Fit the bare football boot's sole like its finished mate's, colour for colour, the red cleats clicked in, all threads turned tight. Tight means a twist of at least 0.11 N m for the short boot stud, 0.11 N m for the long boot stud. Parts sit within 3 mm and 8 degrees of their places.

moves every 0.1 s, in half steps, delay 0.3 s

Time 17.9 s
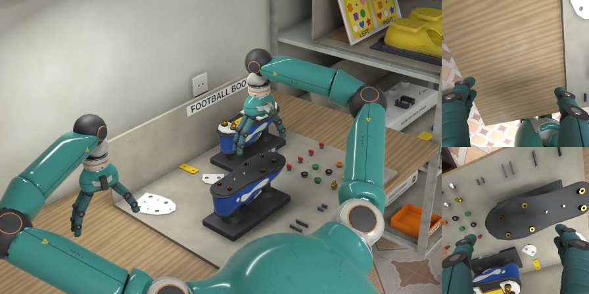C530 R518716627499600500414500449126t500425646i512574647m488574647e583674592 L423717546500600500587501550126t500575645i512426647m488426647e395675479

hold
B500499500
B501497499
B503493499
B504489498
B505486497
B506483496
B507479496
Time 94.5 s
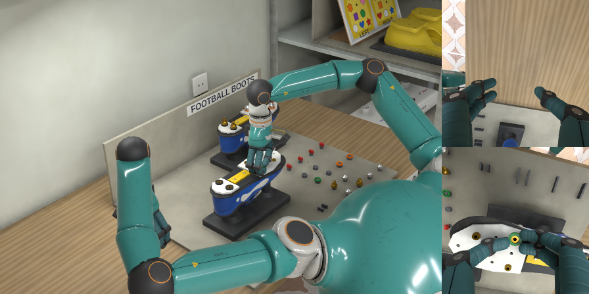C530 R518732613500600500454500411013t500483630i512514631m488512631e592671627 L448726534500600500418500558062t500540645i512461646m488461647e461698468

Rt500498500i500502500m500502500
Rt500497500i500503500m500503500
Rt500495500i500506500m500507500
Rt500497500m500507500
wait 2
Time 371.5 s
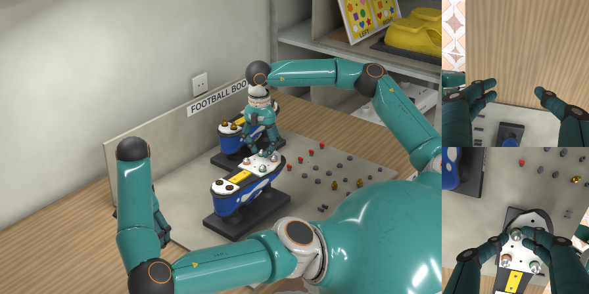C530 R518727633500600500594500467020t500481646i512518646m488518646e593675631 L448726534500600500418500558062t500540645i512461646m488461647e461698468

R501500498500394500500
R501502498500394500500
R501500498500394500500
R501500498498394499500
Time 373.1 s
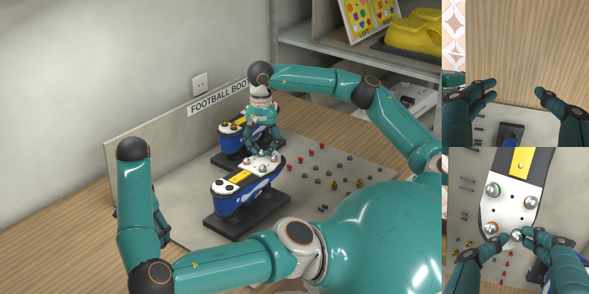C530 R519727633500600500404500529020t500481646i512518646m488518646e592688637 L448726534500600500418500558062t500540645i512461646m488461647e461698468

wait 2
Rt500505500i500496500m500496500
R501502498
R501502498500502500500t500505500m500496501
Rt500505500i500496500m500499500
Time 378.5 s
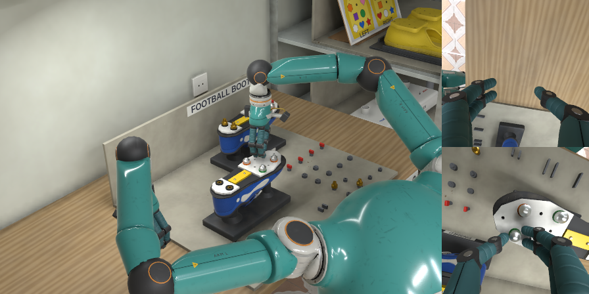C530 R519728634499600496484496401021t500480645i512518646m488518647e594671629 L448726534500600500418500558062t500540645i512461646m488461647e461698468

R498500499500394500500
R500500497500394500500
R500500497500394500500e495508504
R500500497500394500500
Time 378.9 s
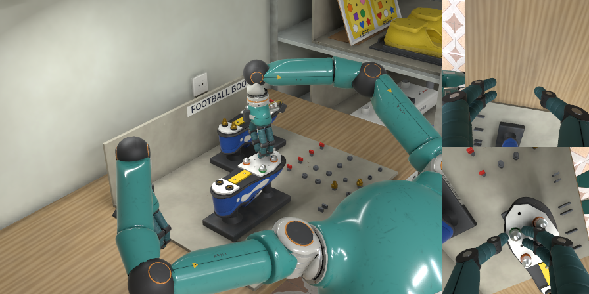C530 R518727633503600497559495419021t500480645i512518646m488518647e591675630 L448726534500600500418500558062t500540645i512461646m488461647e461698468

R500500497498394499500
R501502498498396499500
R501500498500396500500
R504500498500394500500
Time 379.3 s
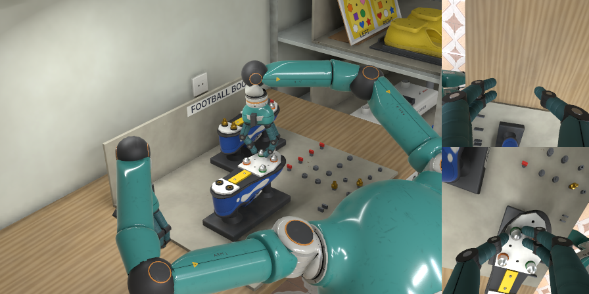C530 R518727633504600500599496486021t500481645i512519646m488518647e590678631 L448726534500600500418500558062t500540645i512461646m488461647e461698468

R504500498498394499500e508506506
R503500500498394499500
R503500500500394500500
R503500500499394502500
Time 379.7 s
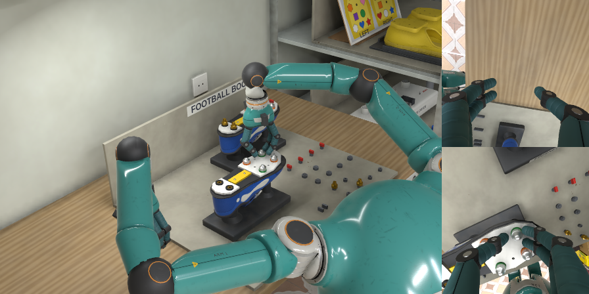C530 R519728632504600503580495560021t500481645i512519646m488518647e591680633 L448726534500600500418500558062t500540645i512461646m488461647e461698468

R502500501498394499500
R503500502498394499500
R502500501500394500500e510510510
R503500502500394500500
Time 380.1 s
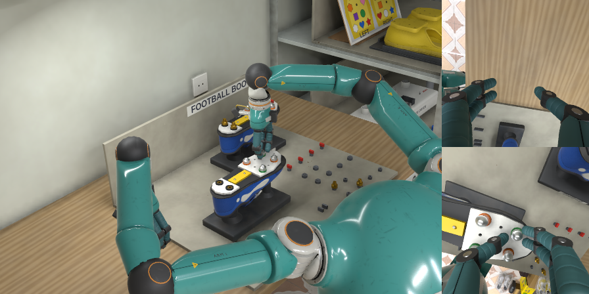C530 R519727632500600504513496599021t500481645i512519646m488518647e593683635 L448726534500600500418500558062t500540645i512461646m488461647e461698468

R503500502500400500500
R502502501498428499500
R500500500498460499500
R500500500500484500500
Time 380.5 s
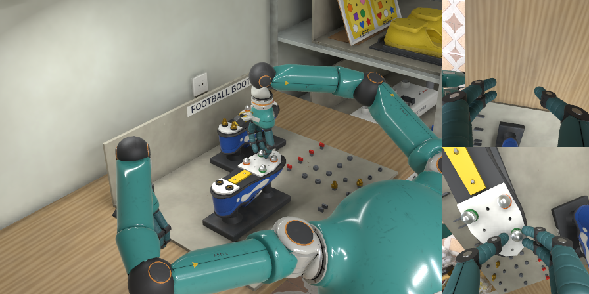C530 R519727633497600504446495584021t500481645i512519646m488518647e594685637 L448726534500600500418500558062t500540645i512461646m488461647e461698468

hold
hold
Rt500504500i500496500m500495500
R498500499
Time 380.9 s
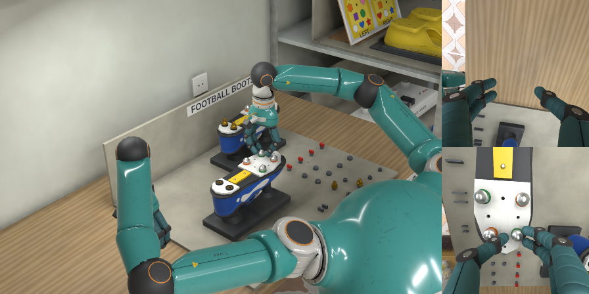C530 R520728633497600502420496560021t500481645i512519646m488518647e595687638 L448726534500600500418500558062t500540645i512461646m488461647e461698468

R498500499500502500500t500504500m500495500
Rt500504500i500496500m500495500
Rt500504500i500496500m500500499
R500500500500502500500t500502500i500501500
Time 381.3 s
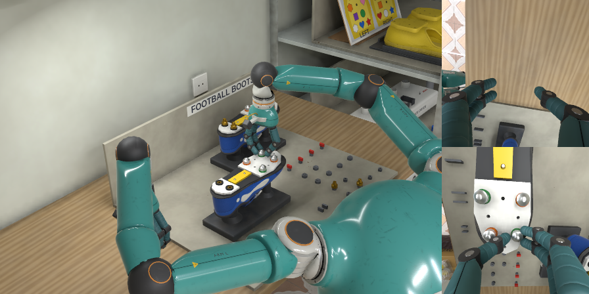C530 R520728633496600503420496560014t500484645i512516646m488515647e594687638 L448726534500600500418500558062t500540645i512461646m488461647e461698468

Rt500507497i500495498m500493497
Rt500513494i500490496m500487496
R500500500500502500500t500512494m500489496
R500500500500510500500t500513494i500489496m500490497
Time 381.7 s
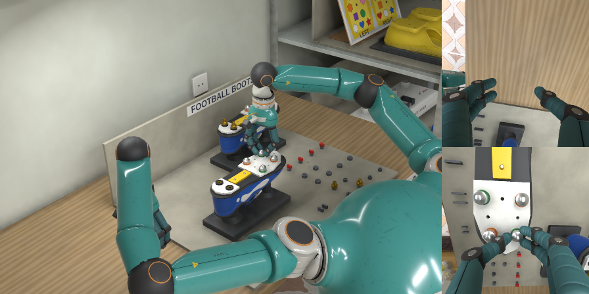C530 R520728633496600503421496561011t500486645i512515646m488514646e594687638 L448726534500600500418500558062t500540645i512461646m488461647e461698468

R500498497500546500500
R498498496500586500500e497482490
R498498496500604500500
R498498496500608500500
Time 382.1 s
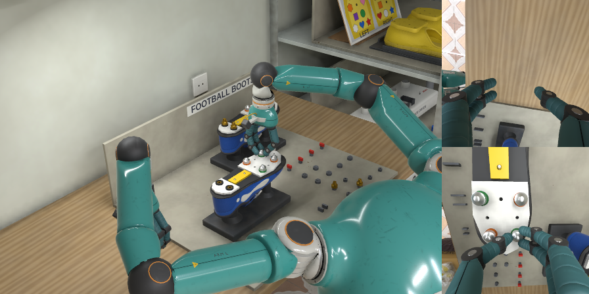C530 R520728633497600503431496572008t500488645i512514646m488512646e594686638 L448726534500600500418500558062t500540645i512461646m488461647e461698468

R497498498502610501500t500514493i500488495m500488495
R497500498502610501500t500516492i500486494m500487494
R497498498500610500500t500518491i500484493m500485494e493484487
R496498499500610500500m500486494
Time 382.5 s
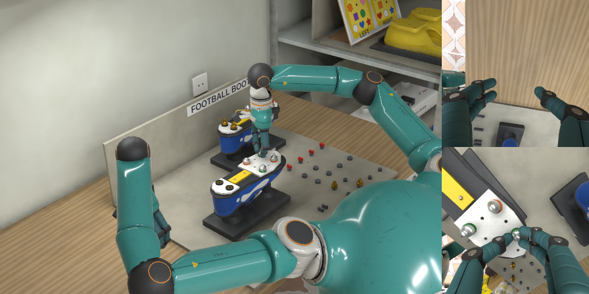C530 R519728632500600504493496600008t500488645i512514646m488512646e593684636 L448726534500600500418500558062t500540645i512461646m488461647e461698468

R496498499500610500500
R497498500500608500500
R497498500502608501500
R497498500502610501500e498482489
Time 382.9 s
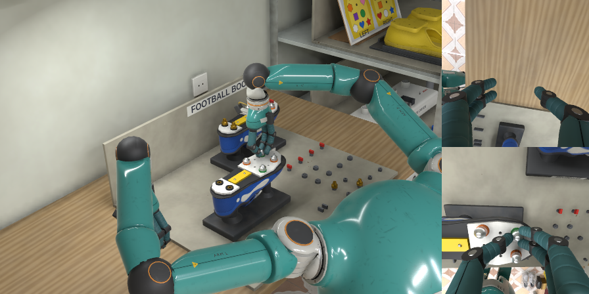C530 R518728633504600503576496565007t500488644i512514646m488511646e591680633 L448726534500600500418500558062t500540645i512461646m488461647e461698468

R500498500500610500500
R500498500500608500500
R500498500500608500500
R500498500500604500500
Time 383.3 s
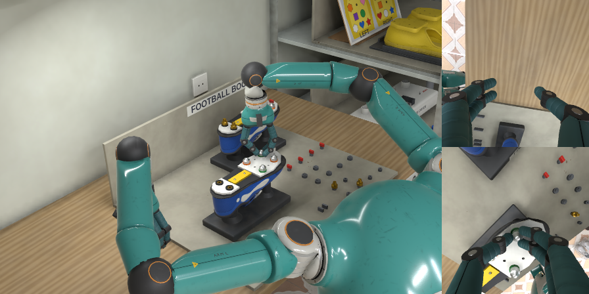C530 R518728633504600500599496489007t500488644i512514646m488511646e590678631 L448726534500600500418500558062t500540645i512461646m488461647e461698468

R498498499500576500500
R500498497500542500500
R500498497500518500500
R498498496500506500500
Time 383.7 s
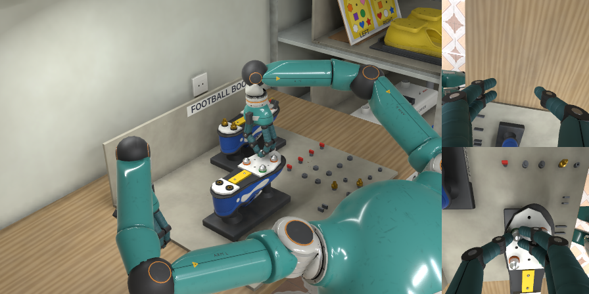C530 R518728634503600497568495427007t500488644i512513646m488511646e591676630 L448726534500600500418500558062t500540645i512461646m488461647e461698468

hold
hold
R498498496502530501500
R498496496502558501500
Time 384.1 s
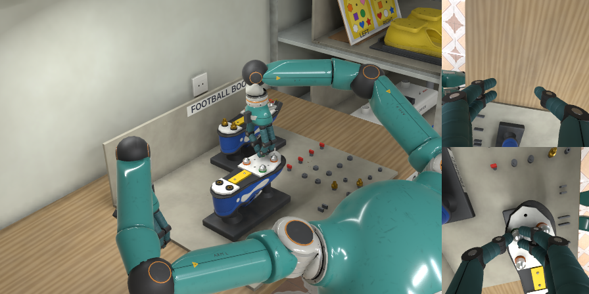C530 R518728634503600496561495421007t500488645i512513646m488511646e591676630 L448726534500600500418500558062t500540645i512461646m488461647e461698468

R497496498499554502500e503486492
R497498498499536502500
R498496496500518500500
hold
